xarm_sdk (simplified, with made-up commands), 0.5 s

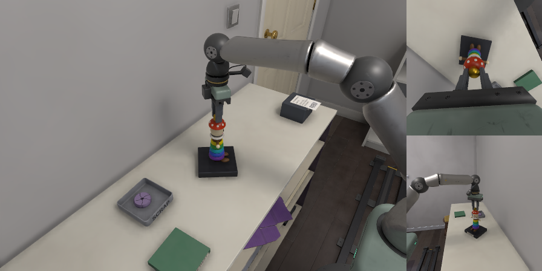R 651 106 218, 0 0 -100, -81 58 0, 25. Camera 243 680 701, 49 -60 -63, -79 -62 -2
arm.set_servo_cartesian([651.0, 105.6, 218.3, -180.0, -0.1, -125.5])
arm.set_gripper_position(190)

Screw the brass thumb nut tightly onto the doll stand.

arm.set_servo_cartesian([650.6, 105.5, 218.1, -180.0, -0.1, -125.9])
arm.set_gripper_position(383)
